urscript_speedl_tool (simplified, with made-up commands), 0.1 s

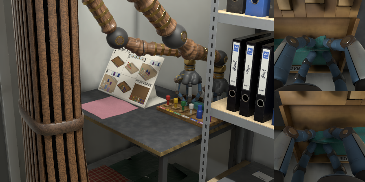R 429 806 2004, 3 100 2, 4 -2 100, 33, tips 0 -26 179, 27 0 179, 0 27 179, -24 0 179. L 298 804 2136, 2 100 3, -100 2 4, 31, tips 0 26 179, 27 0 179, 0 -25 179, -25 0 179. Base. Camera 841, 0 33 94, 100 -1 0

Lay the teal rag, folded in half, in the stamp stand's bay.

right: speedl(in_tool([0.002, 0.002, 0.010, 0.00, 0.00, 0.00]), a=5)
right: rq_move(223)
right: set_thumb([0.000, 0.016, 0.000])
right: set_index([-0.016, 0.000, 0.000])
right: set_middle([0.000, -0.014, 0.000])
right: set_ring([0.018, 0.000, 0.000])
left: speedl(in_tool([0.001, 0.001, 0.008, 0.00, 0.00, 0.00]), a=5)
left: rq_move(225)
left: set_thumb([0.000, -0.017, 0.000])
left: set_index([-0.015, 0.000, 0.000])
left: set_middle([0.000, 0.024, 0.000])
left: set_ring([0.022, 0.000, 0.002])
set_base([0.000, 0.000, 0.00])
